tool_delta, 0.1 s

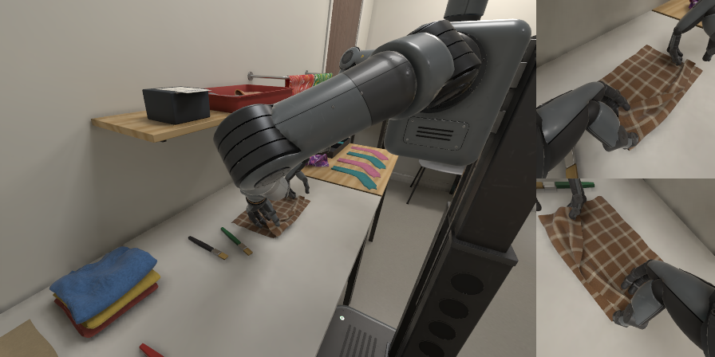R 145 498 894, 40 88 -26, -89 44 11, 45, tips 17 16 124, 26 77 125, 6 77 125, -15 78 121. L 20 494 685, 52 85 2, 56 -32 -76, 46, tips 17 -16 123, 26 -78 125, 6 -78 124, -15 -78 121. Base. Camera 1317, 1 43 90, 100 -2 0

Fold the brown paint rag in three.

R500500500500500500501t500499500i500500500m500499500r500500500 L500501500500500500501t500501500i500500500m500500501r500500500 B500500500
